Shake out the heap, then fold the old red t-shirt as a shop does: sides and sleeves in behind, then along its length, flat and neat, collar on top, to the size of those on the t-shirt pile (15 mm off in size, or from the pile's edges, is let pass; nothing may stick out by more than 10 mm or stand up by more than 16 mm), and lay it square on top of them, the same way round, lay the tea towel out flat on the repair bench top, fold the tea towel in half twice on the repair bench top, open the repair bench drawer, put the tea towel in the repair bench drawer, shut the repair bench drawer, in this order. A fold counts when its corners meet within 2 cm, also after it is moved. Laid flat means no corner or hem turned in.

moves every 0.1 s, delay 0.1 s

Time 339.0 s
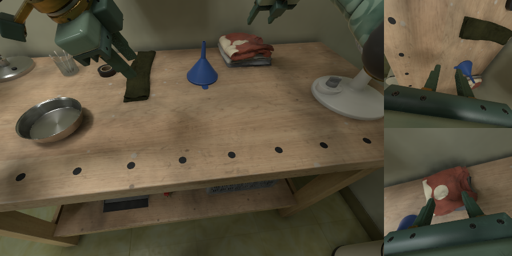C550 R552549408492577564599501511060e567523303 L468546328527589538490463593033e391528289 E500550

hold
R500500498501498497500
R501502496502495494500
R502504494503492491500
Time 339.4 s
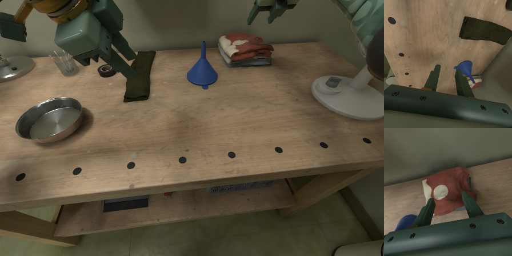C550 R552550408494576564599497513060e568523303 L468546328527589538490463593033e391528289 E500550

R502505492504491489500
R502506492505490487500
R502506492505489487497
R503506493505489487500
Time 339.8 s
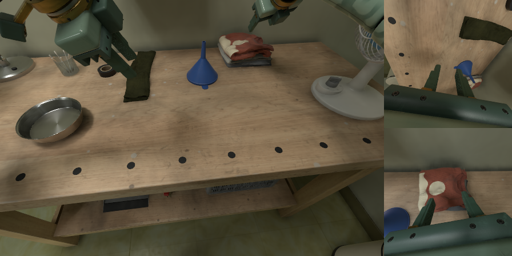C550 R553552406497573568595481524060e579525301 L468546328527589538490463593033e390528289 E500550

R503506493505489487500
R502506494504489487500
R502506495504489487500
R502506495505489487500
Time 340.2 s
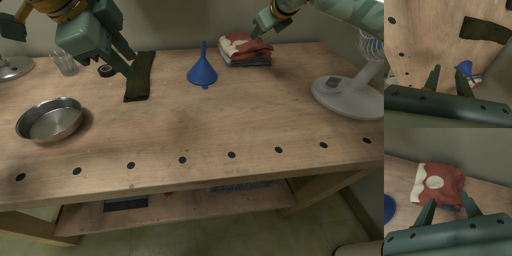C550 R554555403500567574582458538057e588526298 L468546328527589538490463593033e390528289 E500550

R503506496505489487500
R504506497505489487500
R504506497505489487500
R504506497504490487500
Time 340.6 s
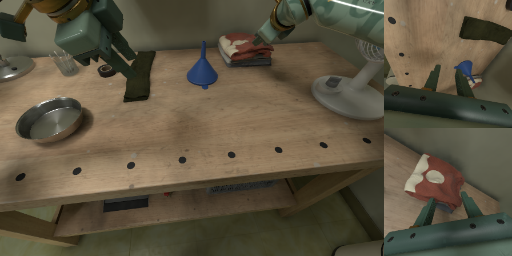C550 R555557402500562579567442546057e593528296 L468546328527589538490463593033e390528289 E500550

R504506497504490487500
R505506497505489487500
R505507498505489488497
R505507498505489488500
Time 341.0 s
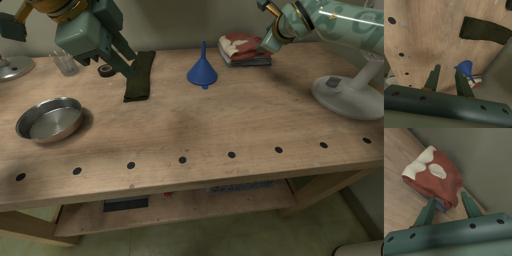C550 R557561401499555583544425550057e597529294 L468546328527589538490463593033e391528289 E500550

R504507498505489487500
R503508498505489487500
R502509499505489487500
R501510501505490487500
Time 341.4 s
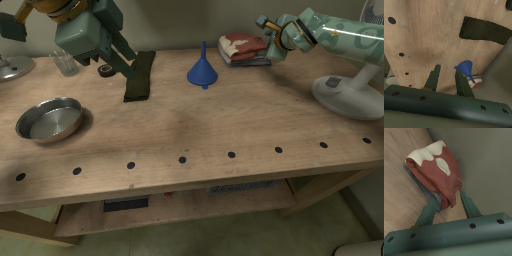C550 R559564400495549587519415549054e601531292 L468546328527589538490463593033e390528289 E500550

R499509503505490487500
R498508504504491490500
R498507504503494493500
R499504502501497496500
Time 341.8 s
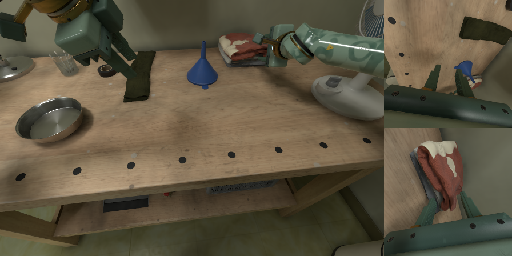C550 R559568402491544589498410544054e602534291 L468546328527589538490463593033e390528289 E500550

hold
hold
hold
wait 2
R501498500
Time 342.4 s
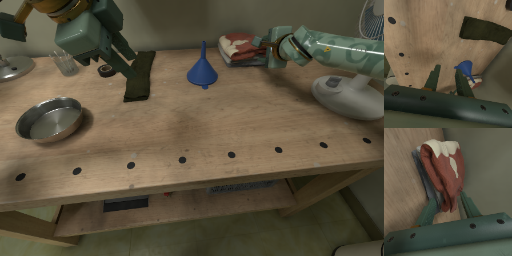C550 R559569402491544589495410544054e602534292 L468546328527589538490463593033e390528289 E500550

hold
hold
hold
R500499503501500500503
R500499507501500500509
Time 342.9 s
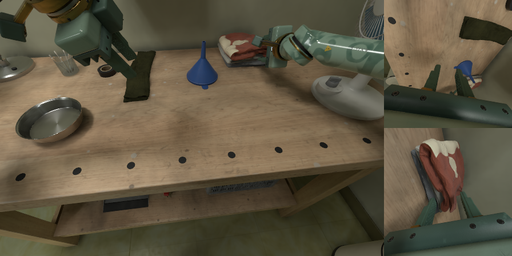C550 R559569402491544589495410544054e602534292 L468546328527589538490463593033e390528289 E500550

R500499511
R500498514500500500503
R500498514
R500498514
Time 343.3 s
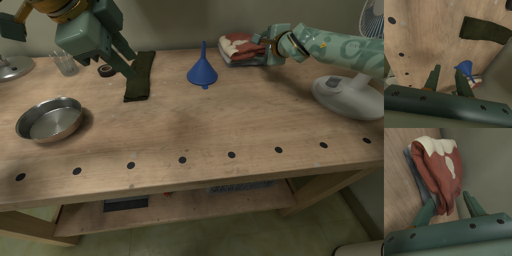C550 R559569407491544589495410543066e598535294 L468546328527589538490463593033e390528289 E500550

R500498514
R499498514
R499499512
R500498510
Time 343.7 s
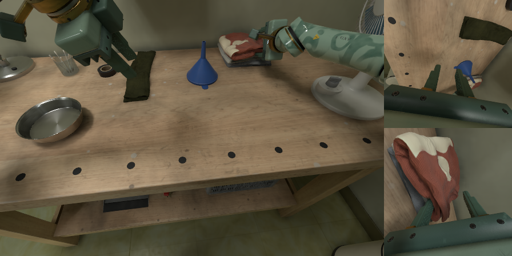C550 R559568414491544589495410544066e591535298 L468546328526589538490463593033e390528289 E500550

R503498506501502500500
R505497503501503500500
R509497501500504500500
R512497501500505500500e499495500
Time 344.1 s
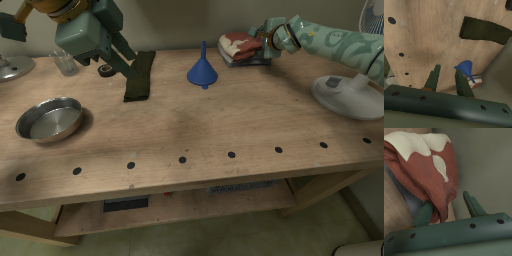C550 R560568417492543590496410543066e588536299 L468546328527589538490463593033e391528289 E500550

R514498501500505500500
R513498501500504500500
R512499500500504500500
R512499500501504500500
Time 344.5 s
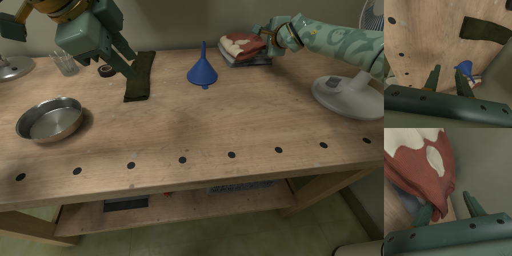C550 R565567418498544590499410544066e588534299 L468546328527589538490463593033e391528289 E500550

R512499500501504500500
R512500500500504500500
R510500499500504500500
R507500499500503500500
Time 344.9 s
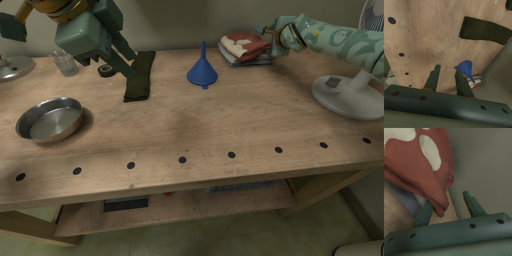C550 R570567418504543590502410543066e588535299 L468546328527589538490463593033e390528289 E500550

hold
hold
R500499499
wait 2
R500501499500500500493
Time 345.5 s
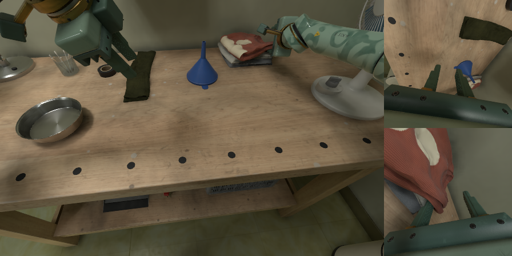C550 R572568418506543590503410543066e589535299 L468546328527589538490463593033e390528289 E500550

R500503498500500500478
R500505497
R500506496500500500486
R500506496
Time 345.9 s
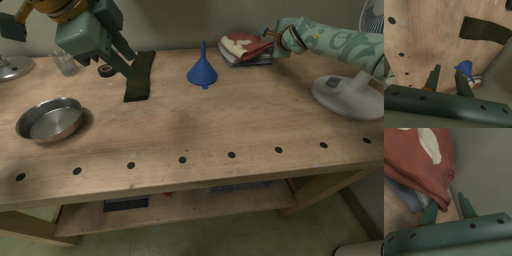C550 R572569417506543590503410543044e589535299 L468546328527589538490463593033e390528289 E500550

R499506495500500500480
R499506495
R500506496500500500495
R500505497500500500495
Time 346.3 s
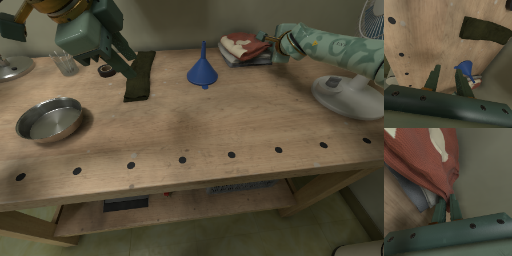C550 R572572415506543590503410543010e591536298 L468546328527589538490463593033e390528289 E500550

R500504497
hold
hold
hold
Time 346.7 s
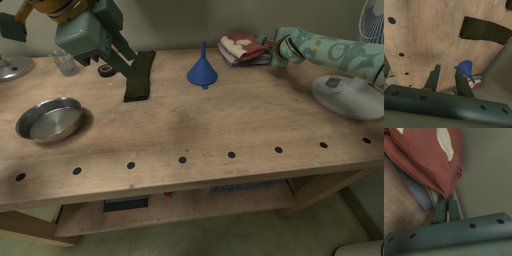C550 R572574415506543590503410543006e592537297 L468546328527589538490463593033e390528289 E500550

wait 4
R499496499
R498493498501502500500
R497490497502503499500
R495489496502503499500
R494491496502504500500
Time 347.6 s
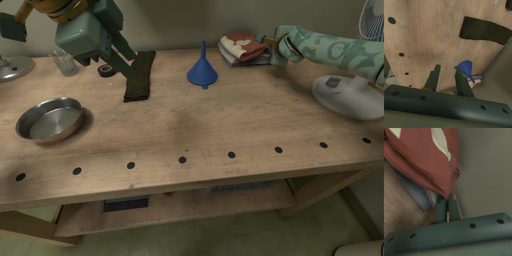C550 R571572414508543590504410542006e592536297 L468546328527589538490463593033e390528289 E500550

R494494495502504500500
R493497495502503499500
R492500495502503499500
R491501494501504500500e495495502
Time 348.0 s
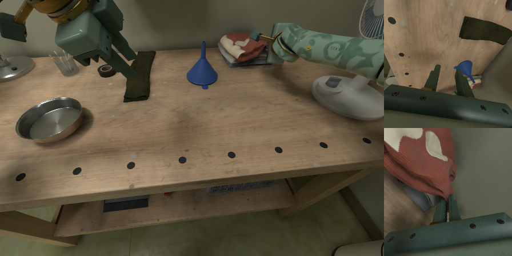C550 R568569412514540591505408539006e592535297 L468546328527589538490463593033e390528289 E500550

R490502494501503500500e494492502
R492502495501502500500e493491503
R494502495501502500500e494492502
R497501497e496496502
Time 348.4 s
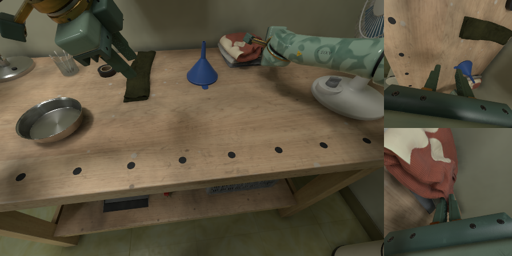C550 R565570410518538591507407537006e590533298 L468546328527589538490463593033e391528289 E500550

Re498498501
hold
hold
hold
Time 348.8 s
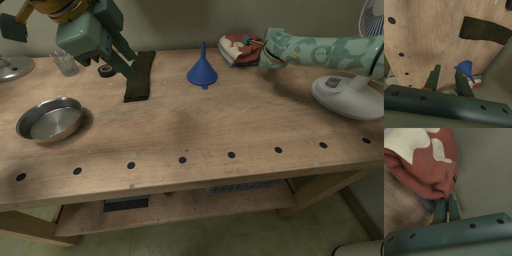C550 R564571410519538591507407537006e589531299 L468546329527589538490463593033e390528289 E500550

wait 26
R501502500500499500500
R501505500
R502508500499497500500
R502508500498496500500
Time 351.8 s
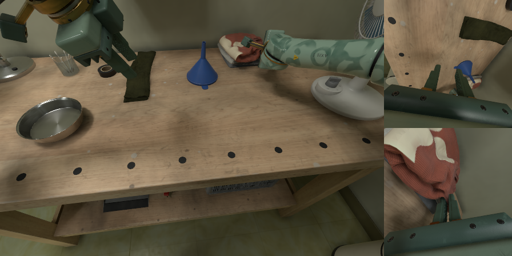C550 R564573410517538591507407537006e589532299 L468546329527589538490463593033e390528289 E500550

R502505501498496501500
R501503501499497501510
R500500501500498500505
R500498501500500500505
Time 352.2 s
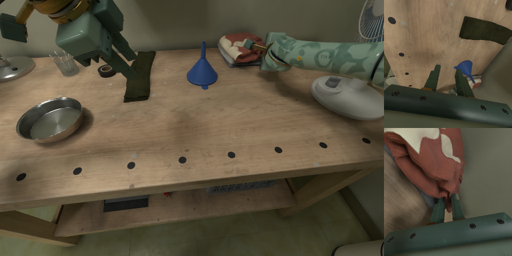C550 R565575410513540591506408540016e590534298 L468546329527589538490463593033e390528289 E500550

R500495501500500500500
R500495500500500500504
R500495498500499500500
R499495495500498500500
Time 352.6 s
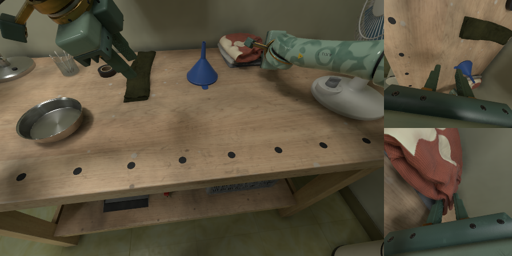C550 R565574411512540591506408540024e590533298 L468546329527589538490463593033e390528289 E500550

R498495491500498500500
R499495487500498500504
R498495485499496500500
R498495485499495500500
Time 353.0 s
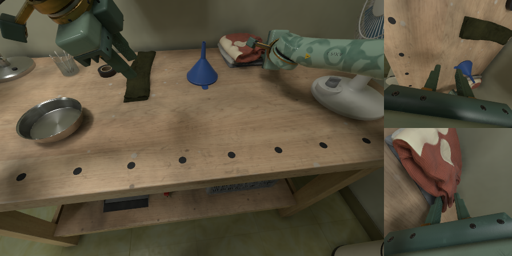C550 R564572407509540591504409540028e594531296 L468546329527589538490463593033e391528289 E500550

R498494484499495500500
R498494484499495500505
R497494486499495500500
R496495488500495500506
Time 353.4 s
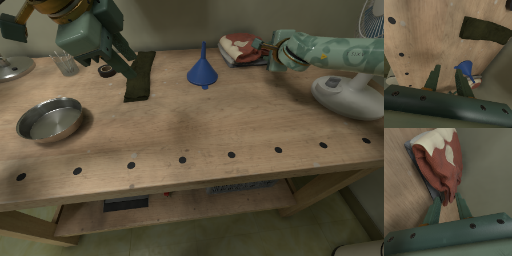C550 R563570400502542591501409542033e601529292 L468546329527589538490463593033e390528289 E500550

R493497490500494500500
R490497491500492500506
R487498492500492500500
R484498492500492501506e502496498
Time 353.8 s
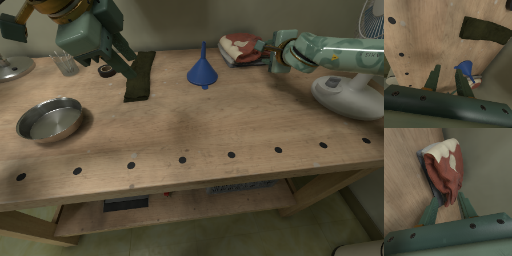C550 R560568396493542591496409541045e605528289 L468546329527589538490463593033e390528289 E500550

R481498493500492501500
R479498493500492500506
R476499493500492500500
R475499494500492500503
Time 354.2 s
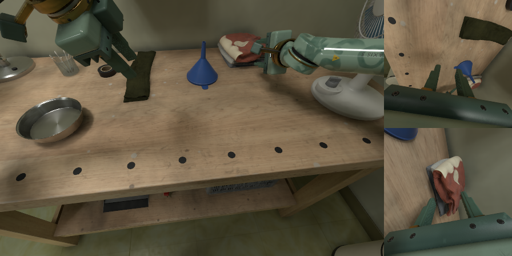C550 R551568393482542589492409541057e605526288 L468546328527589538490463593033e390528289 E500550

R478499495500494500500
R484499497500496500500
R491500498
R497500499500499500500
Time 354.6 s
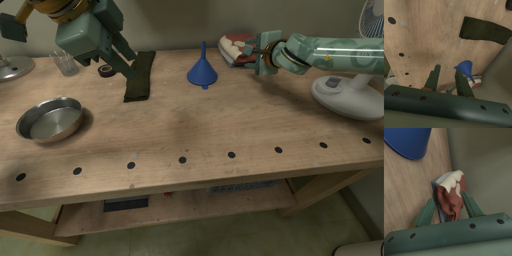C550 R543568391475542588489409540060e603526290 L468546329527589538490463593033e391528289 E500550

hold
hold
R500501501
R500504502
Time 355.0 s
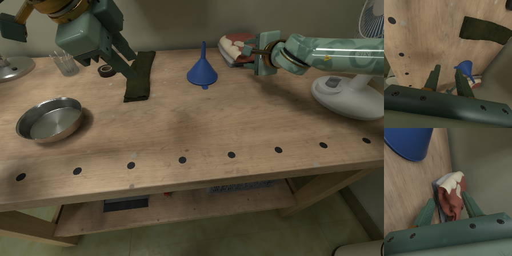C550 R543568391475542587488409540060e603527290 L468546329527589538490463593033e390528289 E500550

R500507504499501500500
R500508506
R499507507500501500500
R500506507500502500500
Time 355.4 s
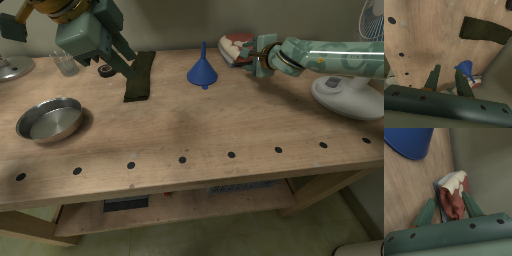C550 R543571394476542587489409541060e601528291 L468546329527589538490463593033e391528289 E500550

R499505507
R499504508500501500500
R499502510
R497501511
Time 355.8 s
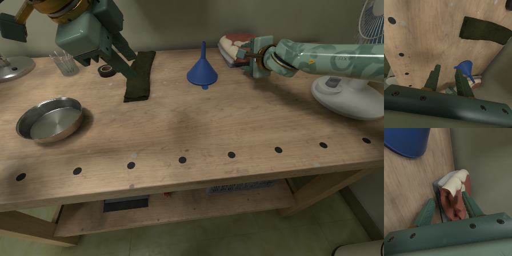C550 R542574397477543588490410541060e598530294 L468546329527589538490463593033e390528289 E500550

R497501511
R496500510
R498499507e491496504
R499497504e494496503
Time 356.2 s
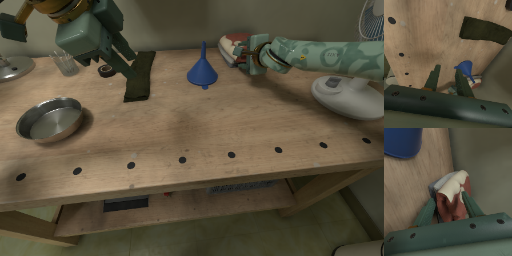C550 R541574402477543588490410541060e594531296 L468546328527589538490463593033e390528289 E500550

R500492502e497494501
R500490501
R500489500
R500491499
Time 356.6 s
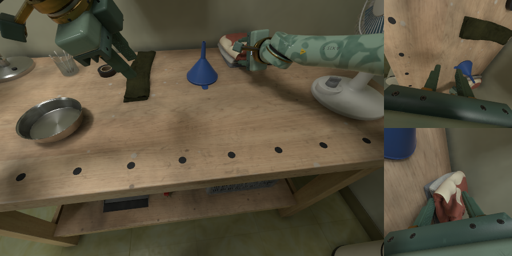C550 R541571403477543588490410541060e592529297 L468546328527589538490463593033e390528289 E500550

hold
R500498500
hold
hold
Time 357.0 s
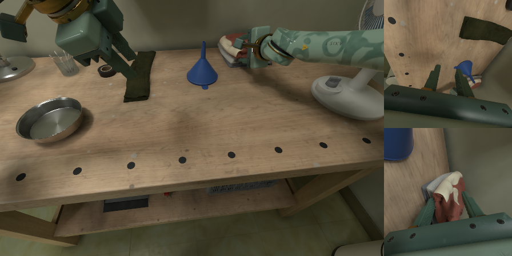C550 R541569403477543588490410541060e592527297 L468546328527589538490463593033e390528289 E500550

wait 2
R499500500
R498500502501501500497
R498500504
R499501506
R498502507
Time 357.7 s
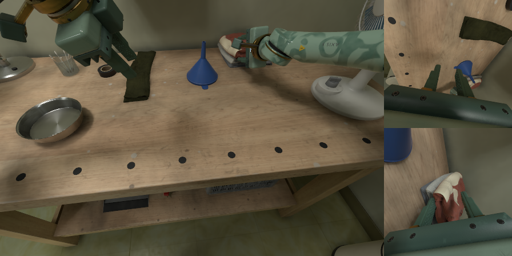C550 R540570404478542588490409541057e591528297 L468546328527589538490463593033e390528289 E500550

R498502507
R499500505
hold
hold
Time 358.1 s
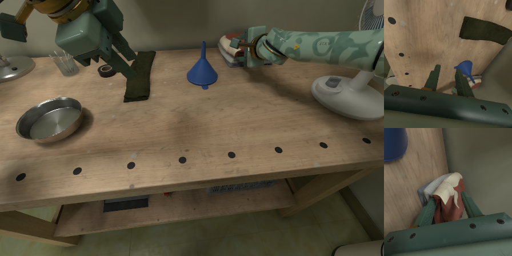C550 R539571407478542588490409541057e588529299 L468546328527589538490463593033e391528289 E500550

R500499499
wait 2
R500502498500500500486
R501504497500500500474
R501505496
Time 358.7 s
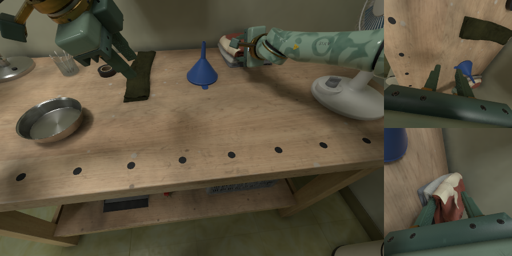C550 R539571407478542588490409541057e588529299 L468546328527589538490463593033e390528289 E500550

R501506496500499500490
R501505496500499500490
R501504497500500500490
R501505497500500500490
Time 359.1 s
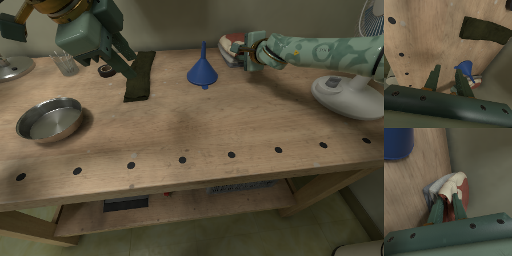C550 R540574406477542588490409541021e589531298 L468546328527589538490463593033e390528289 E500550

R500505497500500500494
R500503497500500500494
hold
hold
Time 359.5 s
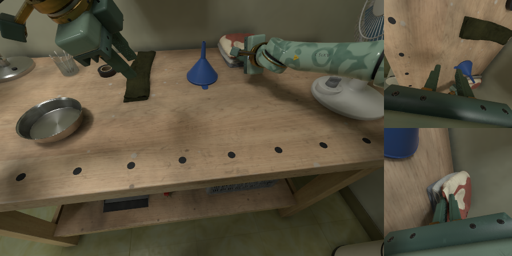C550 R540576405478542588490409541007e590532298 L468546328527589538490463593033e390528289 E500550

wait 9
R498497499500501500500
R496495499501502500500
R495495499
R495497499501501500500
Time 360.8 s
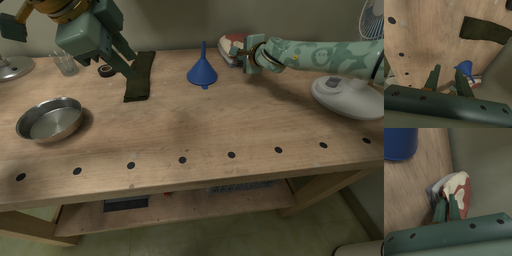C550 R539575405479542588490409541007e590532298 L468546328527589538490463593033e390528289 E500550

R495498499501501500500
R495501499
R495502499500501500500
R495502499500502500500
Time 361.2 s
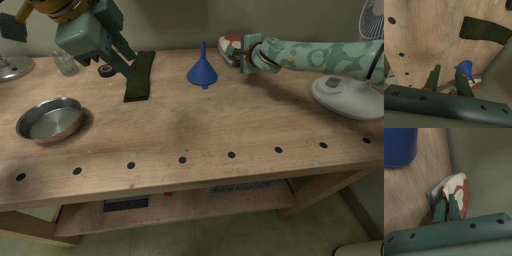C550 R537574405480541589491409540007e589533299 L468546328527589538490463593033e390528289 E500550

R497501499
hold
hold
hold
R501500499
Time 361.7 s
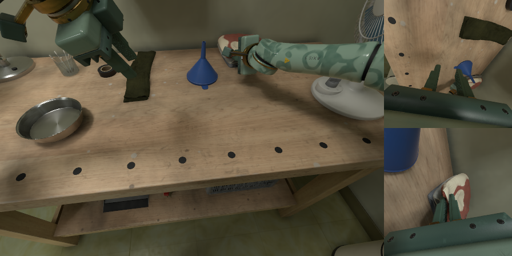C550 R536575405482541589491409540007e588533299 L468546328527589538490463593033e390528289 E500550

R501501500
R501502500499499500500
R501501500499499500507
R501498501
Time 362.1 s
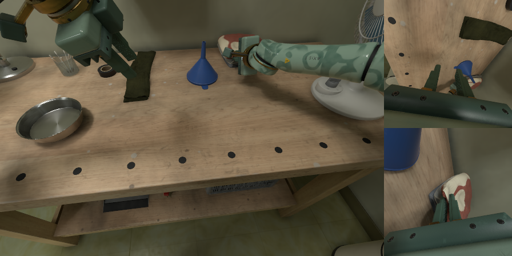C550 R536576405481542589491409541008e588534299 L468546328527589538490463593033e390528289 E500550

R501496502500500500512
R500494502
R499493502500500500506
R500495500
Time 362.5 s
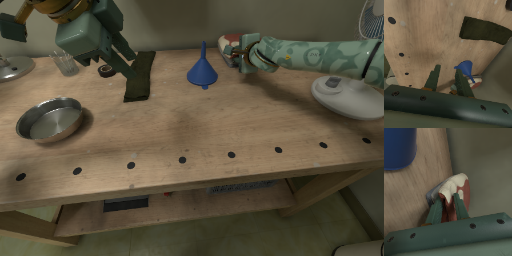C550 R536574406481542589491409541032e587533299 L468546328527589538490463593033e390528289 E500550

R501498497
R502500493
R502500489
R503499487
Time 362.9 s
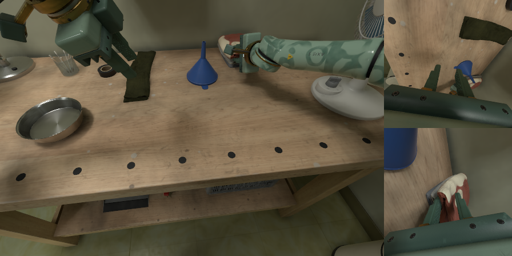C550 R537574404481542589491409541032e588532299 L468546328527589538490463593033e390528289 E500550

R504498487500500500504
R504497486499500500500e511493494
R505495486499500500506e511491493
R507493486499499500500e513491492
